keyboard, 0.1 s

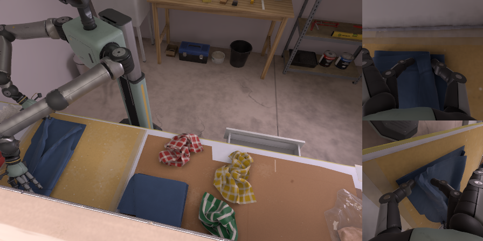R -820 1095 855, 58 79 -21, 74 -62 -28, 31, tips 0 -24 144, 23 101 131, 0 25 147, -23 101 131. L -786 1098 407, 5 80 -60, -96 21 20, 33, tips 0 26 145, 23 -103 129, 0 -25 147, -23 -103 129. Base. Camera 1979, 0 79 61, 100 -1 0

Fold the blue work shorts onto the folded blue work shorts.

R> a1 w1 L> x1
